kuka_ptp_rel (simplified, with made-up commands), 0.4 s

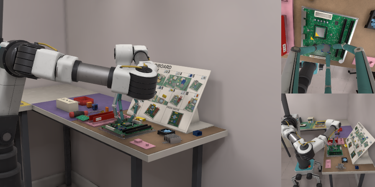R joints 78 54 -67 111 -98 101 -14, 477 -200 56, 0 0 -100, -39 -92 0, 33, tips 0 -22 200, 20 12 200, -20 11 200. Torso joints 267. Base. Camera -540 -1381 510, 67 71 -21, 73 -69 0

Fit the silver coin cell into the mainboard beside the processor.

PTP_REL {A1 -2.83, A2 10.29, A3 1.10, A4 6.67, A5 1.39, A6 -3.34, A7 -15.09}
GRIP(19.8)
SET_thumb({thumb_x 0.0, thumb_y -1.0, thumb_z -1.0})
SET_index({index_x -1.2, index_y -0.7, index_z -1.0})
SET_middle({middle_x 1.9, middle_y 0.1, middle_z -1.0})
SET_base({forward 0.1, left -0.3, turn_left 0.00})
